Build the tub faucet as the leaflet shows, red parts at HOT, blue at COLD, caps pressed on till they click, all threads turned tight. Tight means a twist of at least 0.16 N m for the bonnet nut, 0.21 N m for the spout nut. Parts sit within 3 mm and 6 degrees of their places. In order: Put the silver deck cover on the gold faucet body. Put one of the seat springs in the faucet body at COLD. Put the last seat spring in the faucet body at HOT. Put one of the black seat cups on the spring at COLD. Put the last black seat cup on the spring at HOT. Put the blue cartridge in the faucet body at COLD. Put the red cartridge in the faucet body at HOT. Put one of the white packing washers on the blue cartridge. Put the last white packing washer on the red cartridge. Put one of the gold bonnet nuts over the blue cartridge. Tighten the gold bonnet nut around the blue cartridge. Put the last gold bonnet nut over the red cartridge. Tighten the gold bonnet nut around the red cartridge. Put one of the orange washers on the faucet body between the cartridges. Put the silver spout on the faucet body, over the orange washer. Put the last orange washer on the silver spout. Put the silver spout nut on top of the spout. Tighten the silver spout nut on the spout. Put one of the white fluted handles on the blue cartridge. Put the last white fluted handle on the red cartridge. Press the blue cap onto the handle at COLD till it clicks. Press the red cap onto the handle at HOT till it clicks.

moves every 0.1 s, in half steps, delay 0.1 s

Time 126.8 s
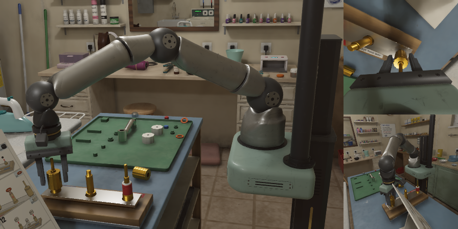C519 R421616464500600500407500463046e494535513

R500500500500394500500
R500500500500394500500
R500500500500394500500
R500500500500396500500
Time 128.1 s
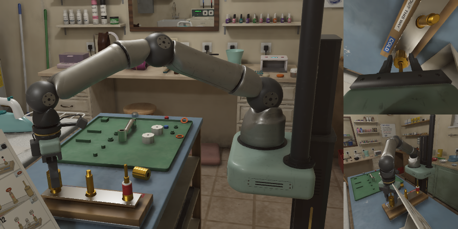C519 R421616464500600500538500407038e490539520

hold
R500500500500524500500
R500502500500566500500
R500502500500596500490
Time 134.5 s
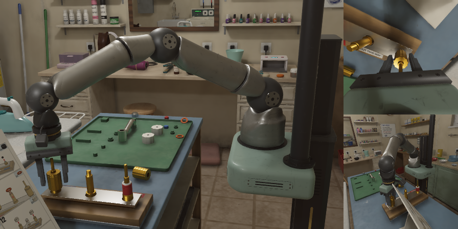C519 R421616464500600500407500463046e494535512

R500500500500394500500
R500500500500394500500
R500500500500396500500
R500500500500394500500
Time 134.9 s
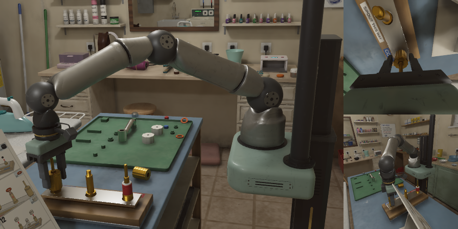C519 R421616464500600500462500407046e492537516

R500500500500394500500
R500502500500402500500
R500500500500440500500
R500500500500480500500
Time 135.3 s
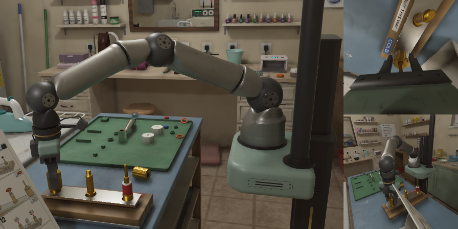C519 R421616464500600500534501406046e490539519

hold
hold
R500500500500500500482
hold
hold
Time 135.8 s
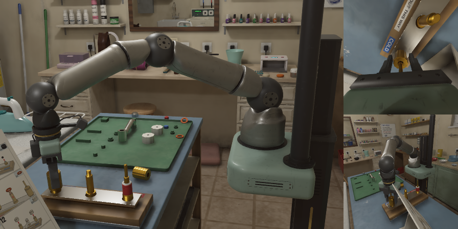C519 R421616464500600500538500407038e490539519

hold
R500500500500508500500
R500500500500544500500
R500500500500584500490
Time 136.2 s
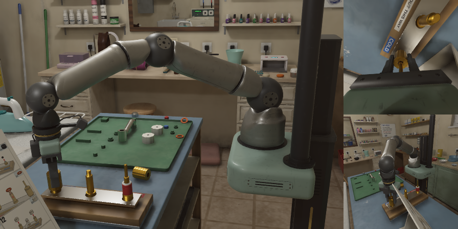C519 R421616464500600500536500407035e490539519

R500500500500602500500
R500500500500606500500
R500500500500606500500
R500500500500606500500
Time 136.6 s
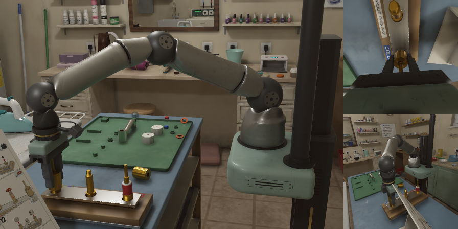C519 R421616464500600500466500406035e492537516

R500500500500606500500
R500500500500606500500
R500500500500606500500
R500500500500606500500
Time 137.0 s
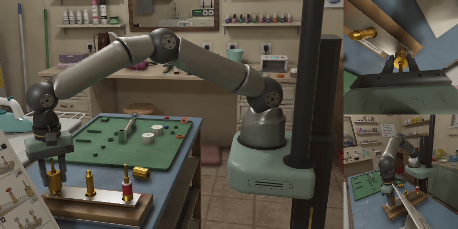C519 R421616464500600500409500459035e494535512

R500500500500606500500
R500500500502606500500
R500500500502606500500
R500500500500606500500
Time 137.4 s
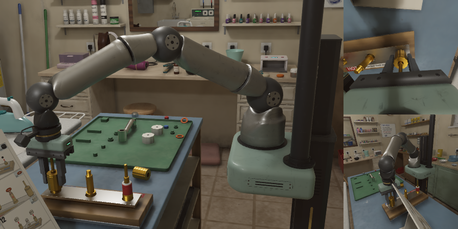C519 R421616464500600500407500538035e496534508

R500500500500606500500
R500500500500606500500
R500500500500606500500
R500500500500606500500
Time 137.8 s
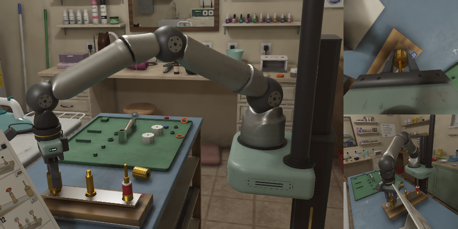C519 R421617464500600500463500593035e498533504

R500500500500606500500
R500500500500606500500
R500500500500606500500
R500500500500606500500
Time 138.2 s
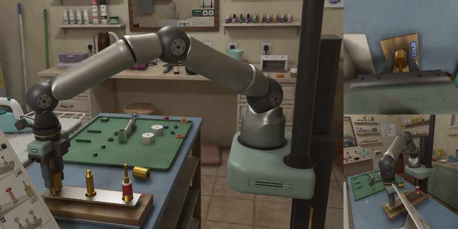C519 R421617464500600500542500591035e500533500

R500500500500606500500
R500500500500606500500
R500500500500606500500
R500500500500606500500
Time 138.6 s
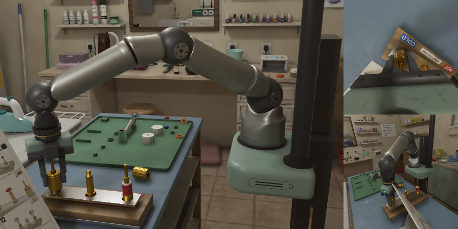C519 R421617464500600500595500533035e502533495

R500500500500606500500
R500500500500606500500
R500500500500606500500
R500500500500598500500
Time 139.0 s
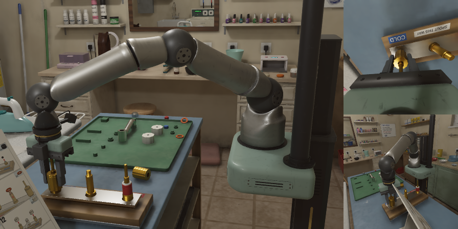C519 R421617464500600500589500454035e504534491

R500500500500560500500
R500500500500522500500
hold
hold
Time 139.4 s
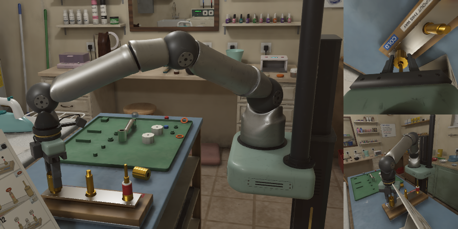C519 R421617464500600500558500419035e505535489

R500500500500498500511
hold
hold
hold
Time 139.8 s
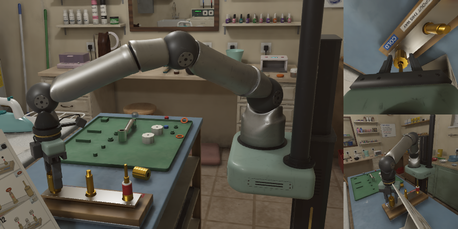C519 R421617464500600500558500419046e505535489

R500500500500494500500
R500500500500456500500
R500500502500416500500
R500500500500398500500
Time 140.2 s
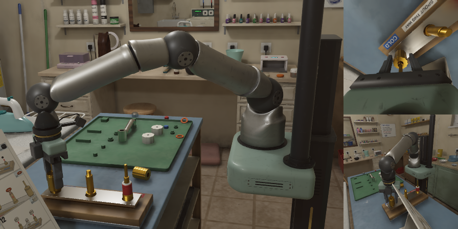C519 R421617464500600500569500428046e505535489

R500500500500394500500
R500500500500394500500
R500500500500394500500
R500500498500394500500
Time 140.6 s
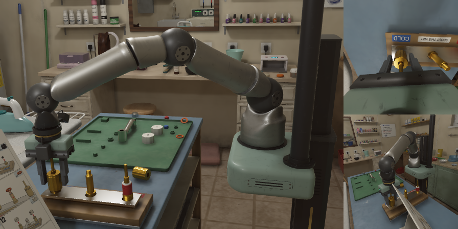C519 R421617464500600500600500499046e503533494

R500500500500394500500
R500500500500394500500
R500500500500394500500
R500500500500394500500
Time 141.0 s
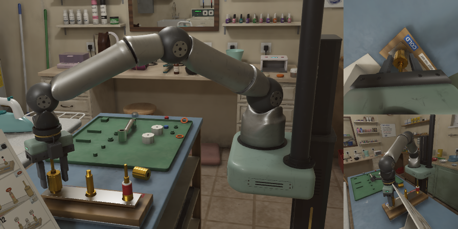C519 R421617464500600500570500571046e501533498

R500500500500394500500
R500500500500394500500
R500500500500396500500
R500500500500396500500
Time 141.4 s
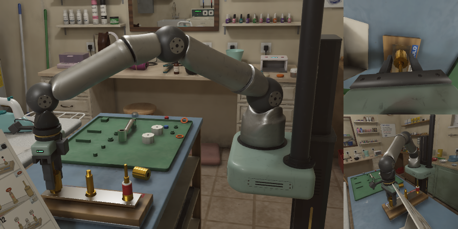C519 R421617464500600500496500600046e499533503

R500500502502394500500
R500500500502394500500
R500500500500394500500
R500500500498394500500
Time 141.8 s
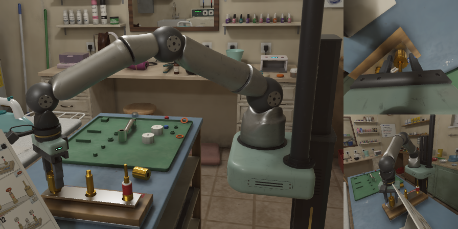C519 R421617464500600500426500567046e497533507

R500500500500394500500
R500500500500394500500
R500500498500396500500
R500500500500394500500
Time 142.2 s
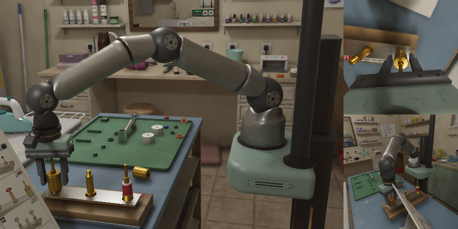C519 R421617464500600500400500492046e495535511

R502502500500394500500
R500500502500394500500
R500500500500394500500
R500500500500396500500
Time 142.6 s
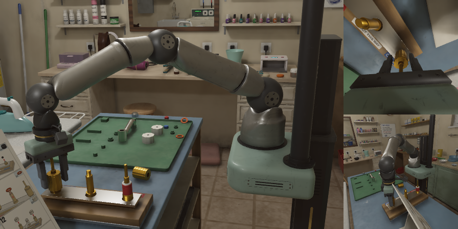C519 R421617464500600500437500423046e493536515

R500500500500394500500
R500500500500394500500
R500500500500402500500
R500500500500440500500
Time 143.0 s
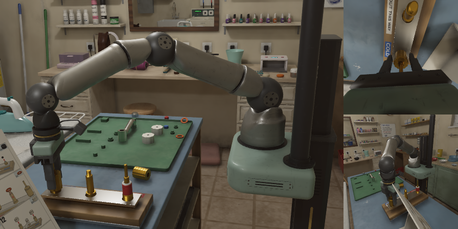C519 R421617464500600500512500401046e491538518

R500500500500480500500
hold
R500500500
R500500500498500500482
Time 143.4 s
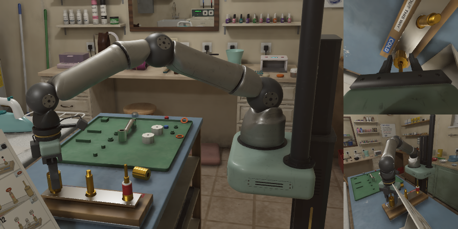C519 R421617464500600500538500407046e490539519

hold
R500500500500500500500
hold
R500500500500508500500
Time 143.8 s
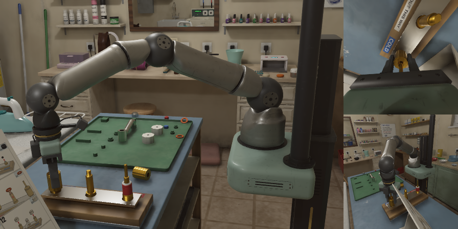C519 R421617464500600500538500407035e490539520

R500500500500544500500
R500500500500582500490
R500502500500600500500e505494489
R500502500500604500500
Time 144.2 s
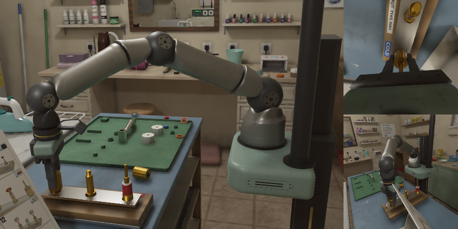C519 R421617464500600500497500400035e491538518

R500502500500604500500
R500502500500602500500
R500502500500602500500
R500502500500604500500
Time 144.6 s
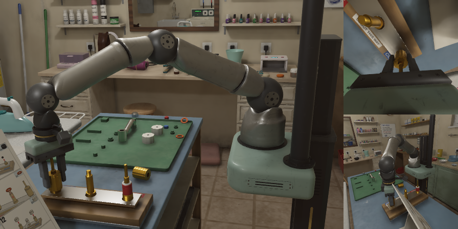C519 R421617464500600500427500432035e492536515

R500502500500604500500
R500502500500604500500
R500502500500604500500
R500502500500604500500
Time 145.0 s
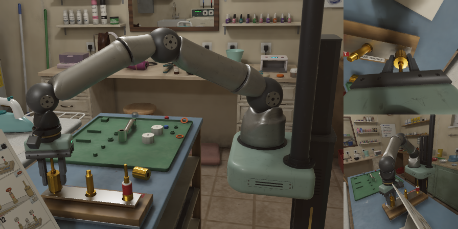C519 R421617464500600500400500504035e495535511

R500502500500602500500
R500502500500602500500
R500502500500604500500
R500502500500604500500
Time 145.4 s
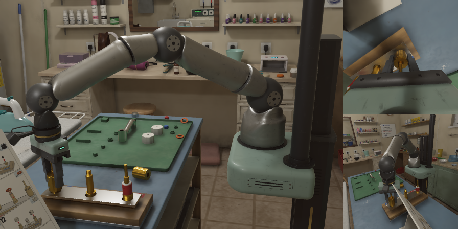C519 R421617464500600500432500573035e496534507

R500502500500604500500
R500502500500604500500
R500502500500604500500
R500502500500602500500
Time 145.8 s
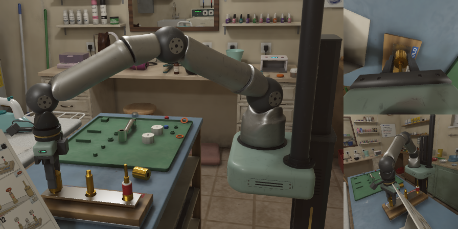C519 R421617464500600500505500600035e498533503

R500502500500602500500
R500502500500604500500
R500502500500604500500
R500502500500604500500
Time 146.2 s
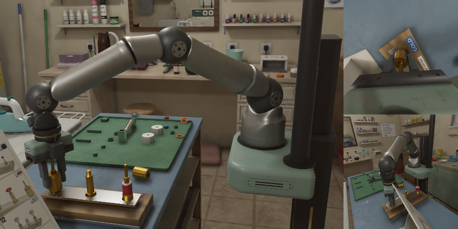C519 R421617464500600500574500567035e500533499

R500502500500604500500
R500502500500604500500
R500502500500602500500
R500502500500596500500
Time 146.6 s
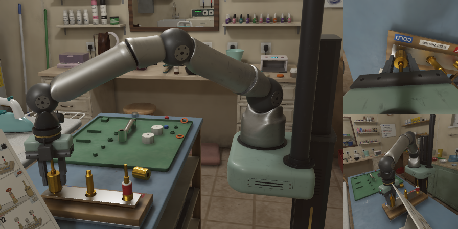C519 R421617464500600500600500495035e502534494

R500502500500562500500
hold
hold
R500500500
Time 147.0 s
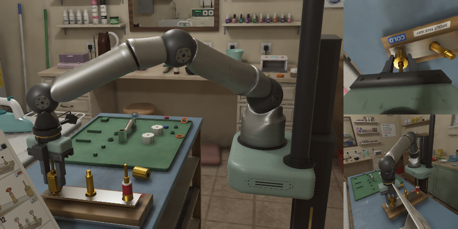C519 R421617464500600500592500460036e503534492

R500500500502502500512
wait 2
R500500500
R500498500
R500482500
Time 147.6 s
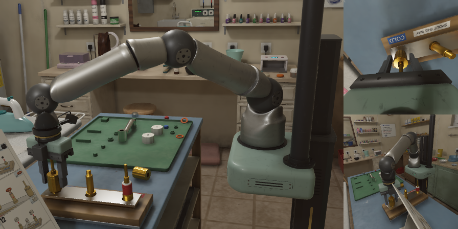C519 R421617464500600500591500459048e503534492

R500464500
R502452502
R506450503500498500500
R519462510502492498500
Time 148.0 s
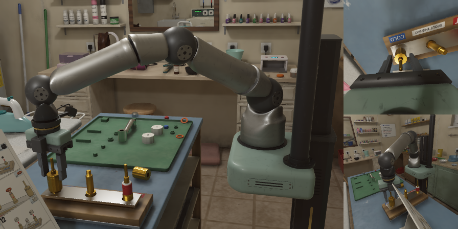C519 R421611465500600500591500459048e505532493

R532476516502486498500
R539490522504478498500
R541498525508470497500
R541504523510468499500
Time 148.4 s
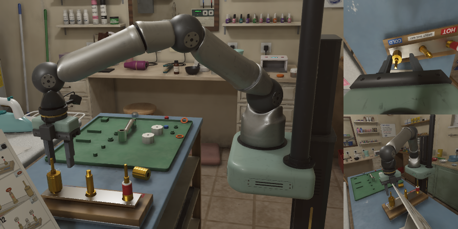C519 R427605468501600502595500469048e510524494

R543508525510466499500
R543510525508464499500
R539510526508464499500
R539510526510466499500
